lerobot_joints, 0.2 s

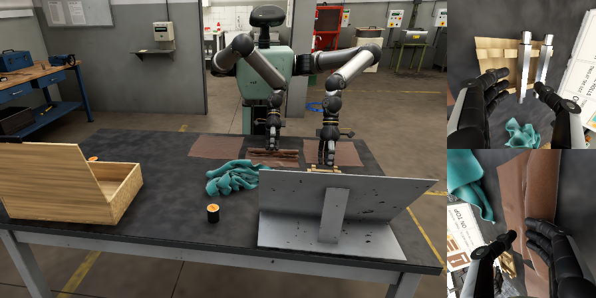R joints 119 -16 -121 119 -74 -20 52, 471 30 49, 65 -8 -75, -74 11 -66, 14, tips 0 -18 145, 23 14 146, 0 14 146, -23 14 146. L joints 113 41 -121 99 -54 -6 -39, 664 235 79, 44 -5 -89, 89 -9 45, 42, tips 0 31 145, 23 -29 147, 0 -29 147, -23 -29 146. Torso joints 689. Base. Camera 1679 -106 666, -88 -7 -46, -6 100 -3
{"right_j1.pos": 119.3, "right_j2.pos": -16.2, "right_j3.pos": -121.1, "right_j4.pos": 119.2, "right_j5.pos": -74.1, "right_j6.pos": -20.3, "right_j7.pos": 52.0, "right_grip.pos": 11, "right_thumb_x.pos": 0.0, "right_thumb_y.pos": -17.6, "right_thumb_z.pos": 144.9, "right_index_x.pos": 23.0, "right_index_y.pos": 13.7, "right_index_z.pos": 145.7, "right_middle_x.pos": 0.0, "right_middle_y.pos": 14.1, "right_middle_z.pos": 145.8, "right_ring_x.pos": -23.0, "right_ring_y.pos": 14.3, "right_ring_z.pos": 146.0, "left_j1.pos": 112.9, "left_j2.pos": 40.9, "left_j3.pos": -121.4, "left_j4.pos": 98.7, "left_j5.pos": -54.5, "left_j6.pos": -5.9, "left_j7.pos": -39.0, "left_grip.pos": 33, "left_thumb_x.pos": 0.0, "left_thumb_y.pos": 30.8, "left_thumb_z.pos": 144.8, "left_index_x.pos": 23.0, "left_index_y.pos": -29.0, "left_index_z.pos": 146.7, "left_middle_x.pos": 0.0, "left_middle_y.pos": -29.0, "left_middle_z.pos": 146.6, "left_ring_x.pos": -23.0, "left_ring_y.pos": -29.1, "left_ring_z.pos": 146.3, "t1.pos": 689.4, "forward.pos": 0.0, "left.pos": 0.0, "turn_left.pos": 0.0}

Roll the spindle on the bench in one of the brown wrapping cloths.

{"right_j1.pos": 119.0, "right_j2.pos": -16.3, "right_j3.pos": -121.4, "right_j4.pos": 119.1, "right_j5.pos": -73.9, "right_j6.pos": -20.5, "right_j7.pos": 52.0, "right_grip.pos": 15, "right_thumb_x.pos": 0.0, "right_thumb_y.pos": -17.6, "right_thumb_z.pos": 145.0, "right_index_x.pos": 23.0, "right_index_y.pos": 19.8, "right_index_z.pos": 147.7, "right_middle_x.pos": 0.0, "right_middle_y.pos": 19.1, "right_middle_z.pos": 147.9, "right_ring_x.pos": -23.0, "right_ring_y.pos": 18.3, "right_ring_z.pos": 147.0, "left_j1.pos": 112.9, "left_j2.pos": 40.8, "left_j3.pos": -121.4, "left_j4.pos": 98.5, "left_j5.pos": -54.5, "left_j6.pos": -5.8, "left_j7.pos": -39.0, "left_grip.pos": 33, "left_thumb_x.pos": 0.0, "left_thumb_y.pos": 30.6, "left_thumb_z.pos": 144.8, "left_index_x.pos": 23.0, "left_index_y.pos": -29.3, "left_index_z.pos": 146.7, "left_middle_x.pos": 0.0, "left_middle_y.pos": -28.8, "left_middle_z.pos": 146.6, "left_ring_x.pos": -23.0, "left_ring_y.pos": -29.2, "left_ring_z.pos": 146.3, "t1.pos": 689.1, "forward.pos": 0.0, "left.pos": 0.0, "turn_left.pos": 0.0}
